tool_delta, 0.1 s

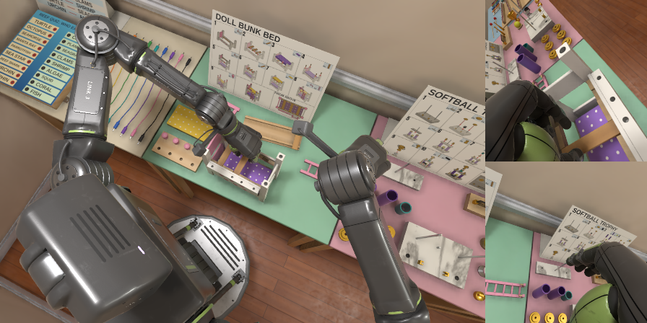R 211 623 194, 0 100 0, 75 0 66, 96, tips 15 -12 123, 21 106 124, 4 106 125, -13 107 122, -28 104 102. L -1 883 303, -3 100 3, -89 -4 46, 14, tips 15 -26 124, 15 -67 125, 6 -43 73, -10 -40 66, -22 -39 59. Base. Camera 1829, -1 95 31, 100 1 0

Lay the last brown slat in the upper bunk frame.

R500500500 L475490482501500498501t500500500i500499500m500500500r500500499l500500500 B500500500
